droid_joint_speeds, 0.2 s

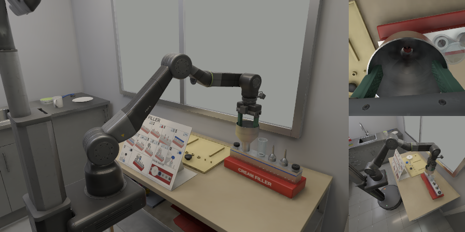R joints 15 57 40 0 83 -7, 708 -244 233, 0 0 -100, -14 -99 0, 78. Torso joints 545. Base. Camera -298 -807 665, 65 70 -32, 73 -69 -2

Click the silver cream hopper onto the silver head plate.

[0.01, 0.01, -0.02, 0.01, 0.01, -0.01, 0.34, 0.000, 0.000, 0.001, 0.01]
